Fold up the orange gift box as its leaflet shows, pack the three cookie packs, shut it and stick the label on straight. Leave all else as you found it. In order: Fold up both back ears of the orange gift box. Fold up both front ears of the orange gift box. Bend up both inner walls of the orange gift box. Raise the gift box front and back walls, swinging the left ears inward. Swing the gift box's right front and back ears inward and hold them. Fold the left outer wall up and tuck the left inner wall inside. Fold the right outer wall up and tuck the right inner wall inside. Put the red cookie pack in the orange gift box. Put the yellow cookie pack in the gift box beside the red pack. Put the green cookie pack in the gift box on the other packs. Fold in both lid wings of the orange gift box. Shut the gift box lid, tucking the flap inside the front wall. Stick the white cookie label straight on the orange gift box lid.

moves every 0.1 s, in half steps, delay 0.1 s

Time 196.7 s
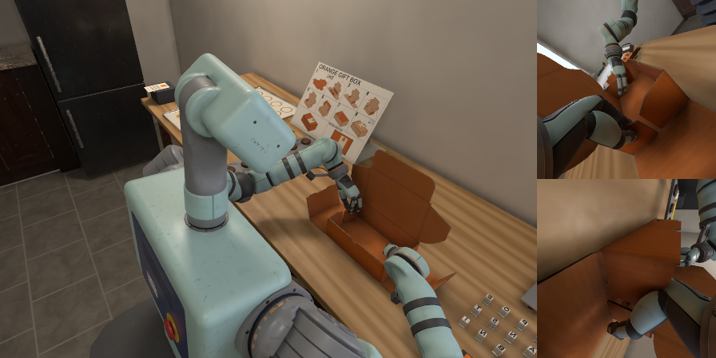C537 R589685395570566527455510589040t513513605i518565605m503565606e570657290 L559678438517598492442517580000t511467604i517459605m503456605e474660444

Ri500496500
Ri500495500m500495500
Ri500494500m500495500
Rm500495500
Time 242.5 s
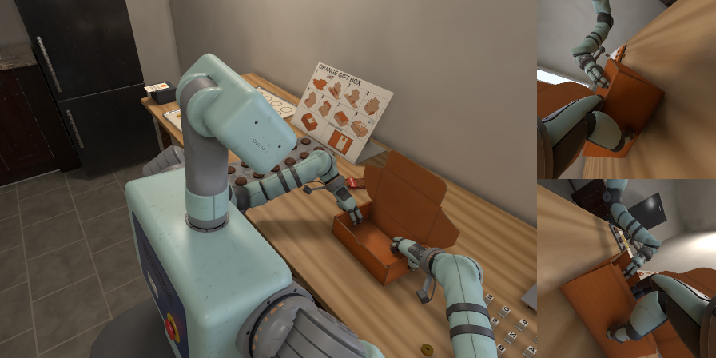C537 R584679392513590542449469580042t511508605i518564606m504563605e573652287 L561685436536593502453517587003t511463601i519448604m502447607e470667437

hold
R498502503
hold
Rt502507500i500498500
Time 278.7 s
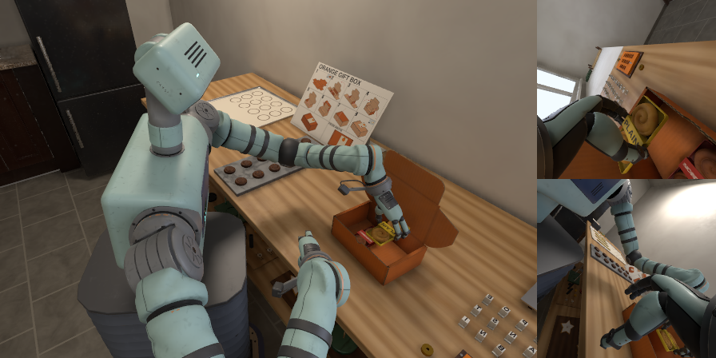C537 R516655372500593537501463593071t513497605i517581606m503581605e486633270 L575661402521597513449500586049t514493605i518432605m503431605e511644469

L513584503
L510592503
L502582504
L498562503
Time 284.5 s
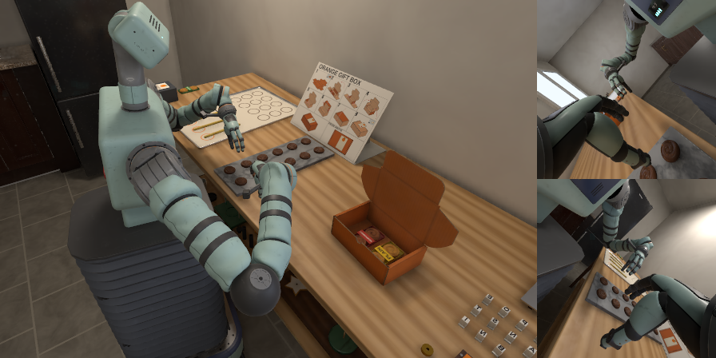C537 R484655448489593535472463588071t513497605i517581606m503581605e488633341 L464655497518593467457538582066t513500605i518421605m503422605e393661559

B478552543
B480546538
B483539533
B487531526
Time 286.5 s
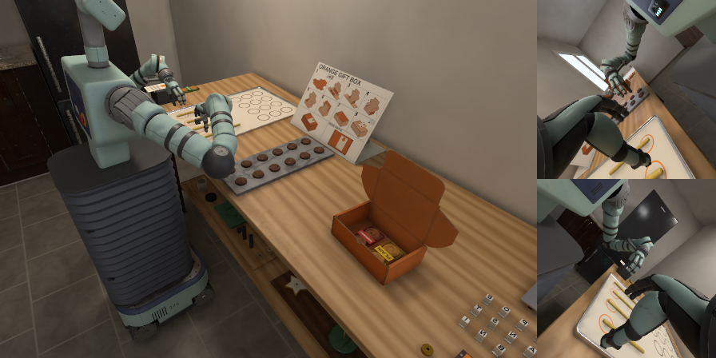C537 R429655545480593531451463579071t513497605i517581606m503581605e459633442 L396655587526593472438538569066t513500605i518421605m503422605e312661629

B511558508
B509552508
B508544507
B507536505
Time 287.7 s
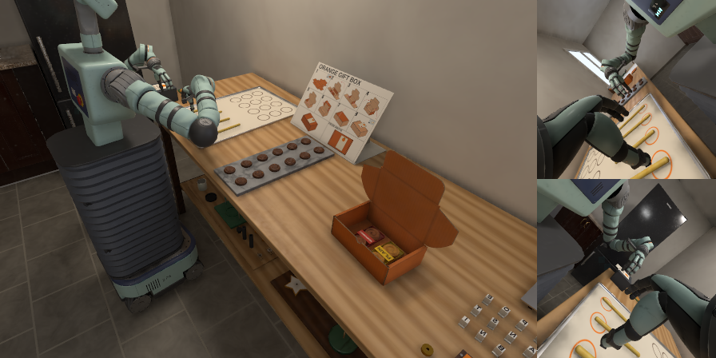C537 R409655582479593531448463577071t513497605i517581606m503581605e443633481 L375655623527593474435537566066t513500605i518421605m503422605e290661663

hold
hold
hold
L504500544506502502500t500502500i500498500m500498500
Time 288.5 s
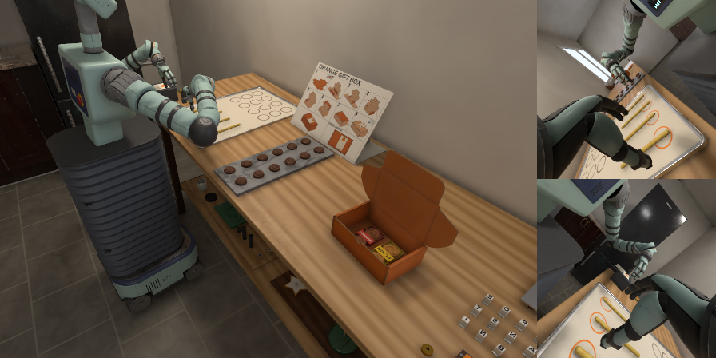C537 R409655582479593531448463577071t513497605i517581606m503581605e443633481 L377656639523595479436531570071t513502605i518419605m503419605e289655668

L508510606516504505500e520470523
L508512606516504505500e524470524
L508512606516504505500e531472522
L506516605515504507500
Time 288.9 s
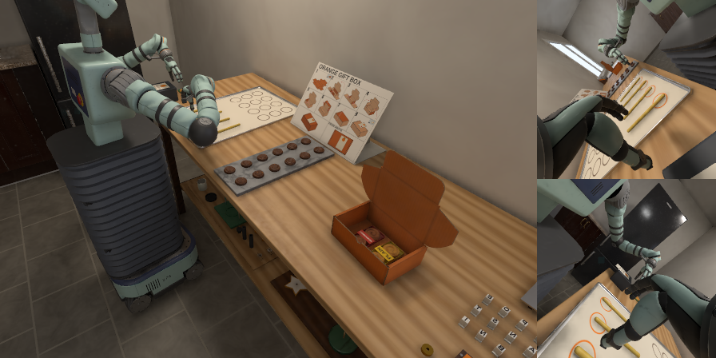C537 R409655582479593531448463577071t513497605i517581606m503581605e443633481 L379659663519597489438521576072t513503605i518418605m503419605e293649672

L506518605516506505500
L506520605518506506500
L508522603518504506500
L509524604516504505500
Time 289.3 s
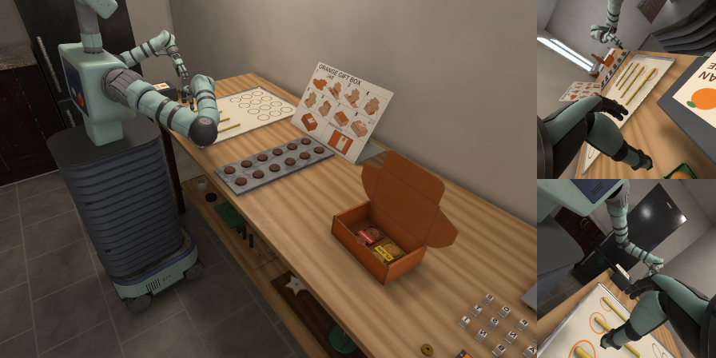C537 R409655582479593531448463577071t513497605i517581606m503581605e443633481 L381663687515599498441510580072t513503605i518418605m503419605e301643676

L508522596516504505500
L504514557512502504500
L499502517
hold
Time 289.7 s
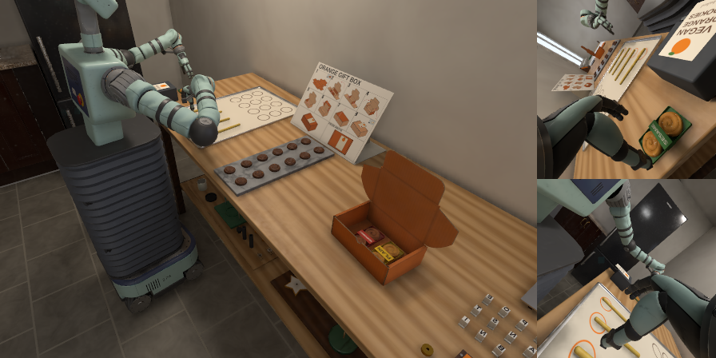C537 R409655583479593531448463577071t513497605i517581606m503581605e443633481 L382668707512599507443501582072t513503605i518418605m503419605e312638678

hold
hold
hold
L501500498
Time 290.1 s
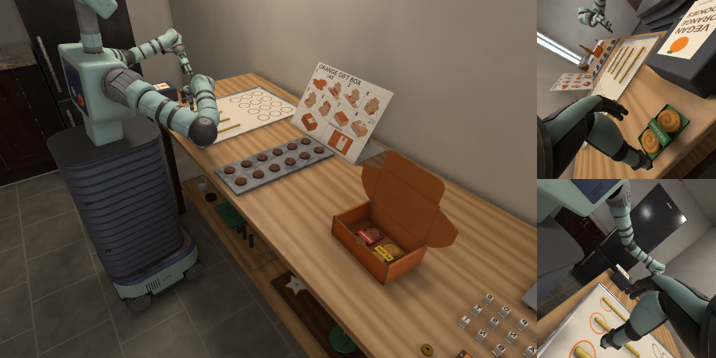C537 R409655582479593531448463577071t513497605i517581606m503581605e443633481 L382668707512599508443500582072t513503605i518418605m503419605e312638678

L502500497
hold
hold
hold
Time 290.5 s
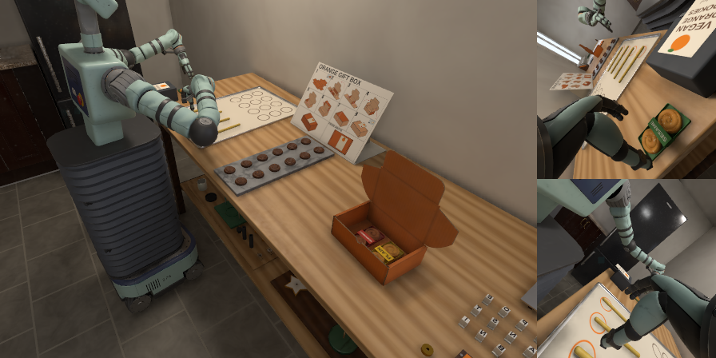C537 R409655582479593531448463577071t513497605i517581606m503581605e443633481 L383669707512599508443500582072t513503605i518418605m503419605e313638678

L493532489500498500500
L489566481500496500500
L491566485500496500500
L493552492
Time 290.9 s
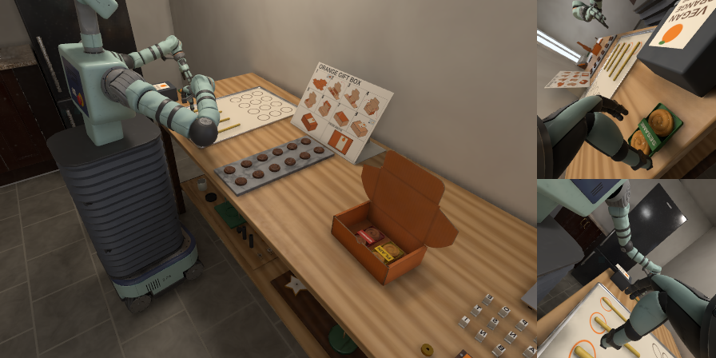C537 R409655582479593531448463577071t513497605i517581606m503581605e443633481 L382678704511599508441500581072t513503605i518418605m503419605e311643676

L497542495
L498532496
L500516497
L498504499
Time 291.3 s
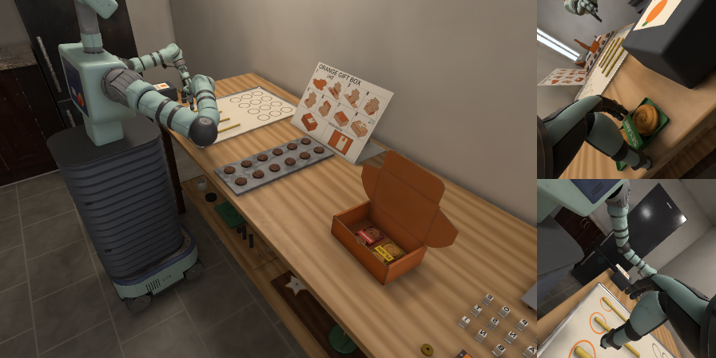C537 R409655582479593531448463577071t513497605i517581606m503581605e443633481 L381687704511599508441500581072t513503605i518418605m503419605e310648674

hold
hold
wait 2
L498494499
hold
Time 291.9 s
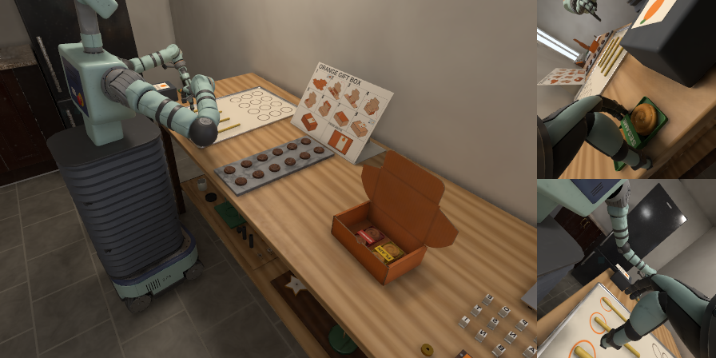C537 R409655582479593531448463577071t513497605i517581606m503581605e443633481 L381687704511599508441500581072t513503605i518418605m503419605e310648674

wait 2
Lt500495500i500506500m501506500
Lt500490500i500511500m501511500
Lt500489500i500512500m500512500
Lt500490500i500506500m500507500
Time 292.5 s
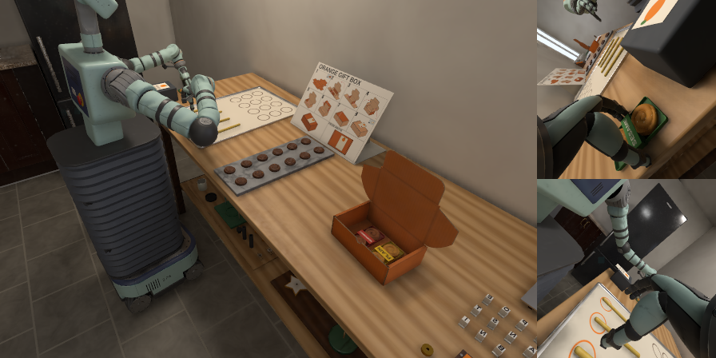C537 R409655582479593531448463577071t513497605i517581606m503581605e443633481 L381687704511599508441500581062t513498605i518424605m504424605e310648674

Lt500497500i500505500m500505500
Lt500499500i500502500m500501500
Lt500495500i500504500m500502500
Lt500490499i500506499m500502499
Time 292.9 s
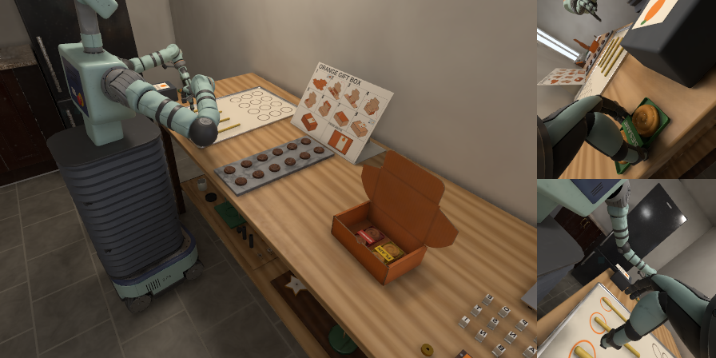C537 R409655582479593531448463577071t513497605i517581606m503581605e443633481 L381687704511599508441500581051t513494605i518430605m504430605e310648674

Lt500489499m500503499
Lt501489499i500507499m500505499
Lt501489500i499508500
hold
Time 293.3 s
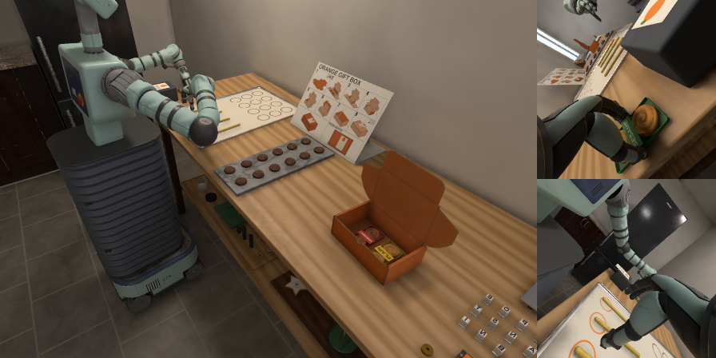C537 R409655582479593531448463577071t513497605i517581606m503581605e443633481 L381687704511599508441500581049t513492604i518431605m504431605e310648674

hold
L498454499
L498412496e495470516
L498402486
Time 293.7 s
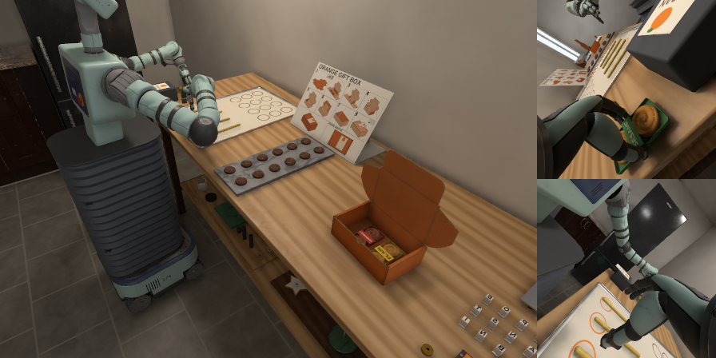C537 R409655582479593531448463577071t513497605i517581606m503581605e443633481 L381681704511599508441500581049t513493605i517432605m503431605e310646674

L497408472496498499500
L495418455492498497500
L494430437491498495500
L494438424488496496500t500488499i500507499
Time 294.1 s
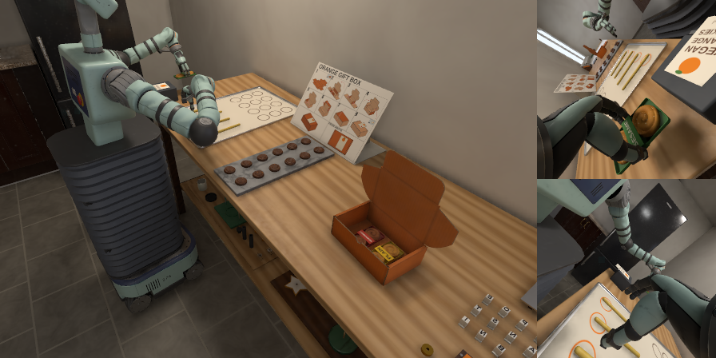C537 R409655582479593531448463577071t513497605i517581606m503581605e443633481 L380662697512599506440503580049t513493605i517432605m503431605e305640678

L493442418485496496500
L493450415487498494500
L493456413487498494500
L494464408485496496500e482512494
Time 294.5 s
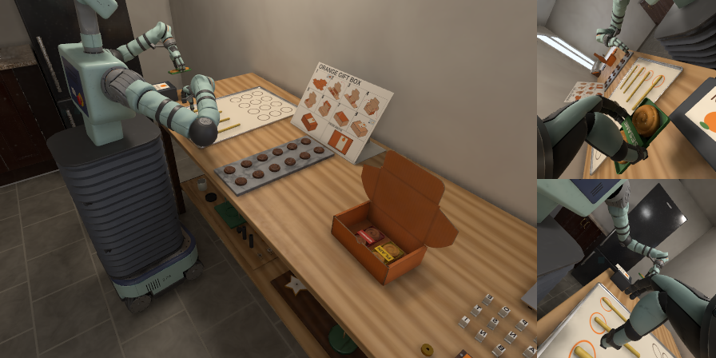C537 R409655582479593531448463577071t513497605i517581606m503581605e443633481 L379651679516599498438511578048t513492605i518432605m503431605e298638678

L493472405484496495500
L493478403485498493500
L493486403485498493500
L493498403484496495500
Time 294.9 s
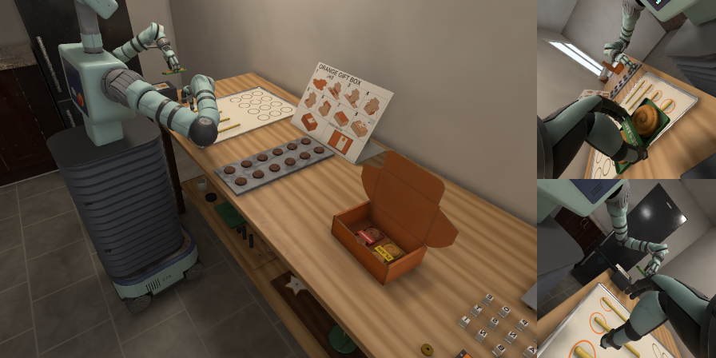C537 R409655582479593531448463577071t513497605i517581606m503581605e443633481 L378645658519597489437521575048t513492605i518432605m503431605e293640677

L493508403484496495500e493544477
L493520405487496494500e496554469
L492530407487496494500
L492536407487498494500
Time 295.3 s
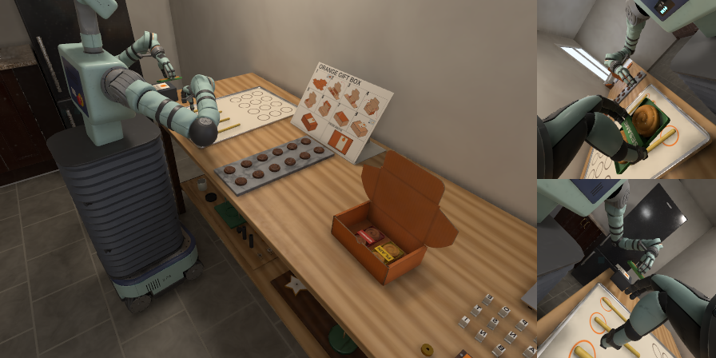C537 R409655582479593531448463577071t513497605i517581606m503581605e443633481 L376649637523595480435530570048t513492605i518432605m503431605e291649672

L493534415487498494500
L495520448
hold
L498498499
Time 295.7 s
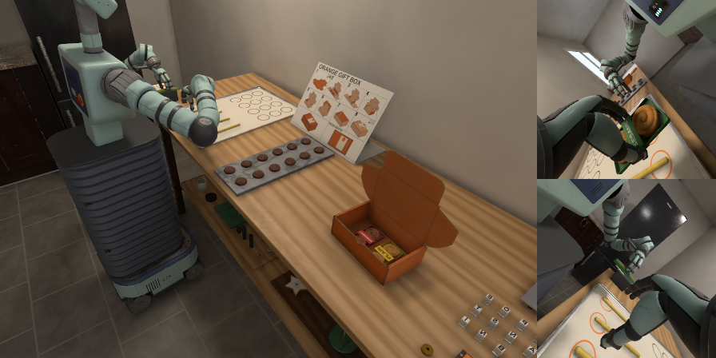C537 R409655582479593531448463577071t513497605i517581606m503581605e443633481 L375655622526593474435537567048t513492605i518432605m503431605e289660664

hold
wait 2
L498498499
L498500499
hold
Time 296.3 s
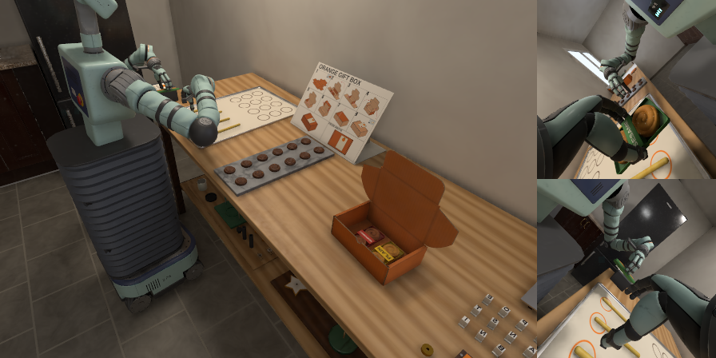C537 R409655582479593531448463577071t513497605i517581606m503581605e443633481 L375655622526593474435537567048t513492605i518432605m503431605e290660664

hold
hold
B500499500
B500496500
B500491499
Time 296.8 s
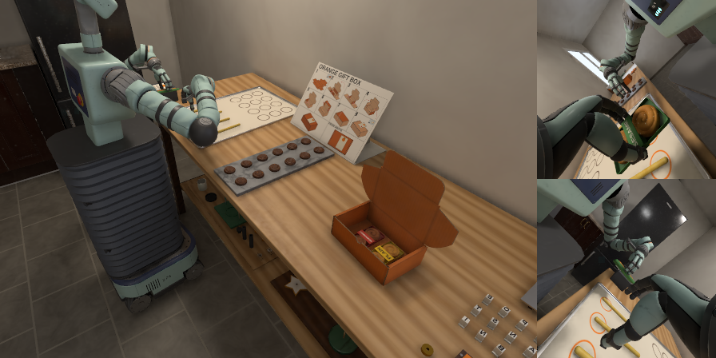C537 R409655582479593531448463577071t513497605i517581606m503581605e443633481 L375655622526593474435537567048t513492605i518432605m503431605e290660664

L500496497 B499485498
L502496494500500500500 B499480498
B499476498
B499471497
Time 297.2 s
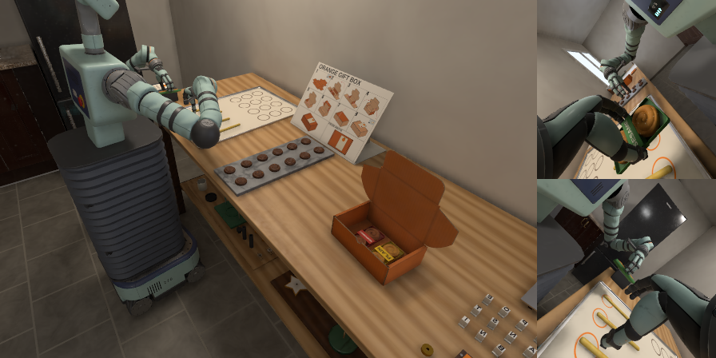C537 R413655578479593531448463577071t513497605i517581606m503581605e447633476 L379655618526593473436538567048t513492605i518432605m503431605e294660659

B499466497
B499462497
B499458496
B499454495
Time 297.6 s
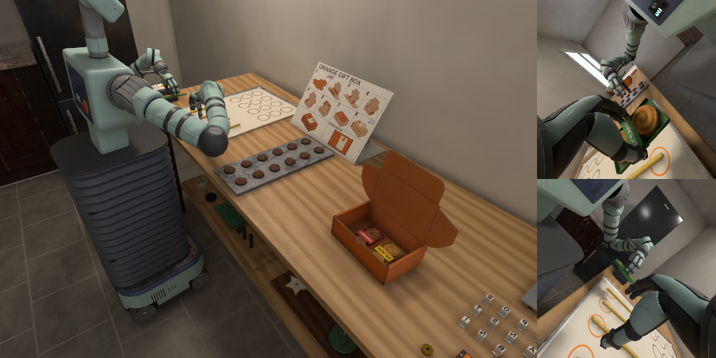C537 R422655565480593531449463577071t513497605i517581606m503581605e455633464 L388655606526593473436538567048t513492605i518432605m503431605e303660648

B498450495
B498447495
B498443495
B498440494
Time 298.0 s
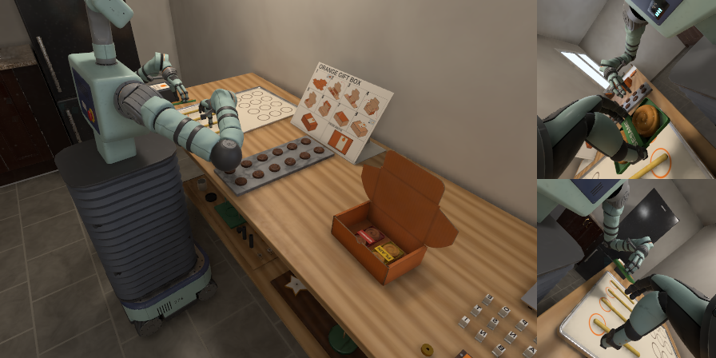C537 R435655546480593531450463578071t513497605i517581606m503581605e467633444 L402655588525593472437538568048t513492605i518432605m503431605e318660631

B498437494
B498435494
B498433494
B498431493
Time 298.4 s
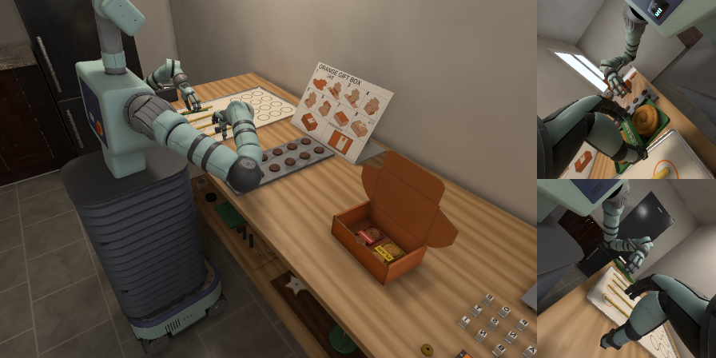C537 R452655523480593531451463579071t513497605i517581606m503581605e481633420 L420655564525593472439538569048t513492605i518432605m503431605e336660609

B497429493
B497427493
Lt499489499m500504500 B498427493
B498427493
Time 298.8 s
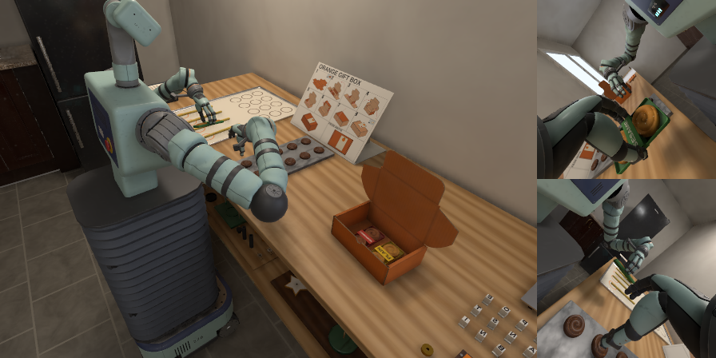C537 R470655495481593532453463580071t513497605i517581606m503581605e497633392 L439655538524593471440538571048t513492605i518432605m503431605e356660584

B497426493
B497426493
B497426493
B498428493
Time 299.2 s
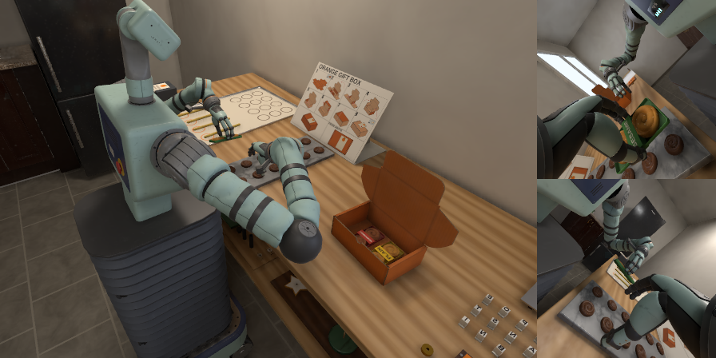C537 R489655466482593532455463581071t513497605i517581606m503581605e514633362 L458655509524593471442537572049t511493605i518432605m503431605e376660558

B498428494
B498430494
B497432494
Lt502488499 B497434493
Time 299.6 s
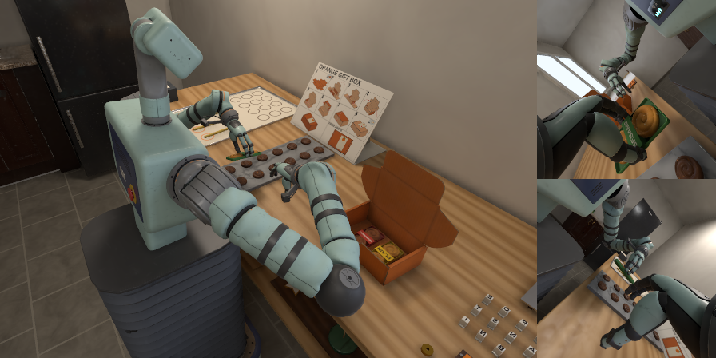C537 R506655437482593533456463582071t513497605i517581606m503581605e529633334 L477655481523593471443537573049t511493605i518432605m503431605e396660532

B498436494
B498439494
L498498503 B498441494
B498445495
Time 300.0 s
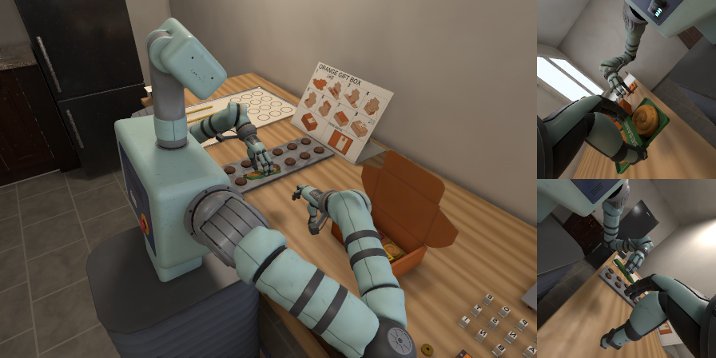C537 R521655411483593533458463583071t513497605i517581606m503581605e542633307 L492655455523593470444537574048t512492605i518432605m503431605e412660508

B498449496
B499452495
B499456495
B499460496
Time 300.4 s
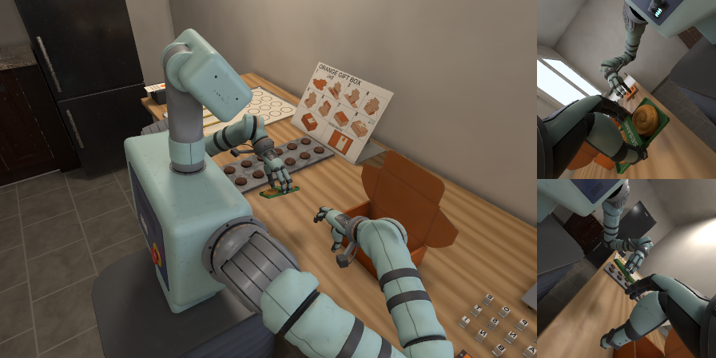C537 R533655390484593533459463583071t513497605i517581606m503581605e552633286 L505655435522593470446537575048t513492605i518432605m503431605e426660488

B499464497
B499469497
B499474498
B499478498
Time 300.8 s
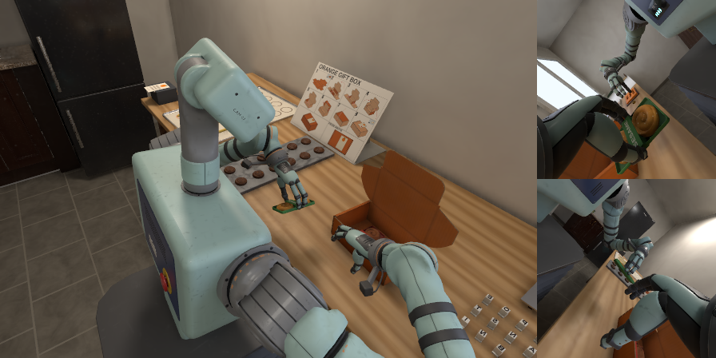C537 R541655375484593534460463584071t513497605i517581606m503581605e559633270 L514655420522593470446537576048t513492605i518432605m503431605e435660474

B499483498
B500488499
B500493500
hold
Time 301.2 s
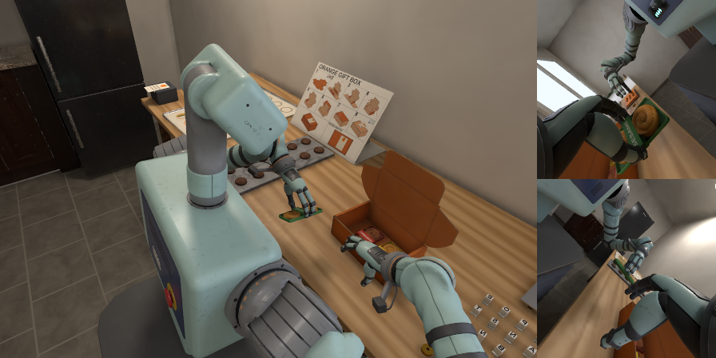C537 R545655368484593534460463584071t513497605i517581606m503581605e562633263 L518655413522593470447537576048t513492605i518432605m503431605e439660468

hold
L543496501509502502500
L592496496519502505500
L612498494525502507500e635468507
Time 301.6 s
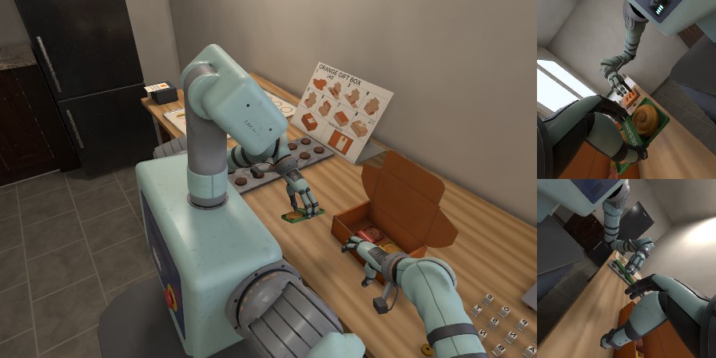C537 R544655368484593534460463584071t513497605i517581606m503581605e563633262 L521655413521594472447535577048t513492605i518432605m503431605e445659468

L613500493526502505500
L610504493525502504500
L606510495525502504500
L603516495525504504500e601472463
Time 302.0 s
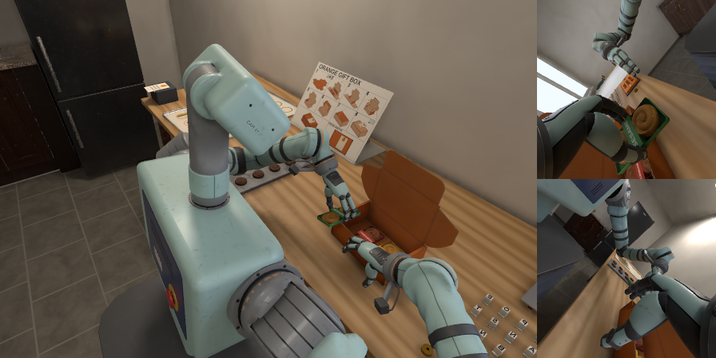C537 R545655367484593534460463584071t513497605i517581606m503581605e563633263 L546656412515598489447518583048t513492605i518432605m503431605e472651468

L599524497523502503500e590480454
L584544497517502501500e563498453
L561566497513500500500e536518455
L531580499
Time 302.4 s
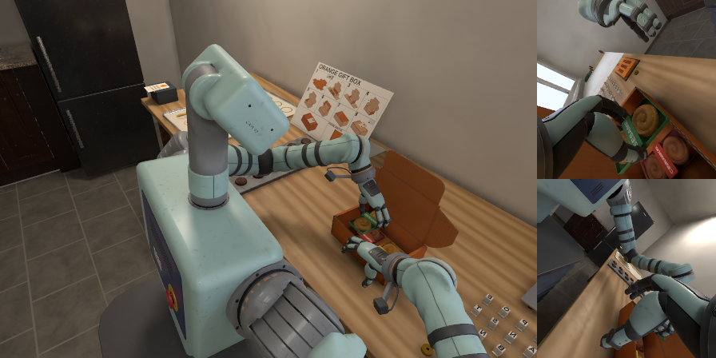C537 R545655367484593534460463584071t513497605i517581606m503581605e563633262 L568663411512599504449502586048t513492605i518432605m503431605e491647458

L509580502
L499564502
L497542500
L497520500
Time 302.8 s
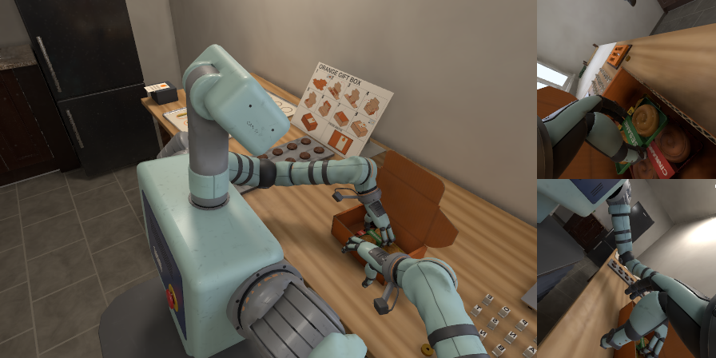C537 R545655367484593534460463584071t513497605i517581606m503581605e563633262 L572680411512599507449500586048t513492605i518432605m503431605e491654452

hold
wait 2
Rt500502500i500499500m500497500 L497498500t500491500i500505500
Rt500505500i500497500m500495500 Lt500497500i500502500m500501500
Ri500497500m500495500 L497500500t500501500i500499500m500499500
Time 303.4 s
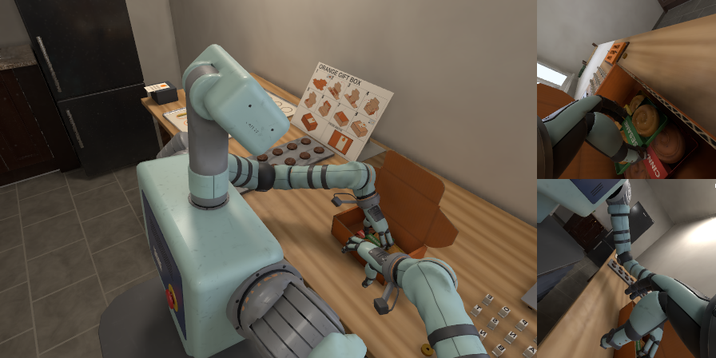C537 R545655367484593534460463584071t513498605i517581606m503581605e563633262 L572683411512599507449500586049t513492605i518432605m503431605e490655452

Rt500504500i500497500 Lt500501500i500499500m500498500
Ri500497500 Lt500502500i500498500m500498500
R503496502500498497500t500506500m500498500 Lt500502500i500498500m500497500
R524486511496492489500t500501500i501500500m500499500 L497494500t500504500i500494500m500495500
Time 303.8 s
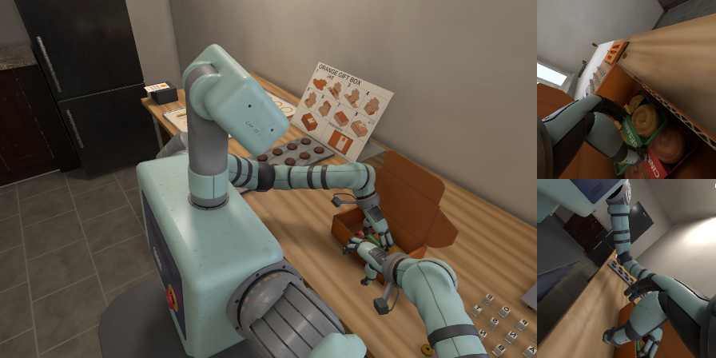C537 R545655367484593534460463584061t513503605i517577606m503576605e563633262 L572683411512599507449500586053t512495605i518430605m503429605e490655452

R547478522493484479500t500503500i500499500m500498500 L499486502i500493500
R557474528491478475500t500498500m500501500 L499454502t500501500i500496500
R559474526491478473500m500501500 L495420503
R559472526491480473500m500501500 L483412509
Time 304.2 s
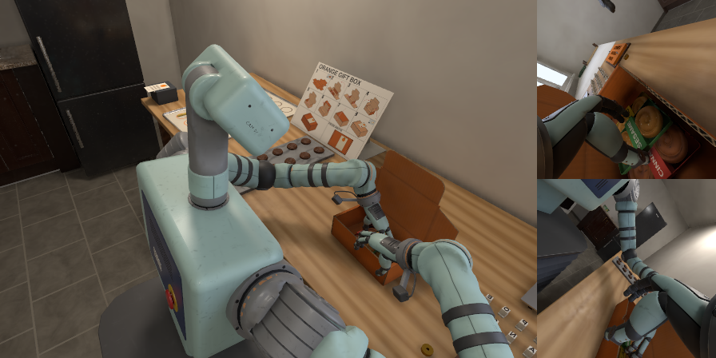C537 R554652371492596528447472580057t513505605i518576606m503575605e569630270 L572679411512599507449500586061t512498605i518424605m503425605e491653453

R557472525491480473500 L469420516500502500500
R556474526491480473500t500499500 L456434526501506498500e483474535
R557474528491480473500 L450446537504510498500e474478536
R559474526491480473500 L460452545507518498500
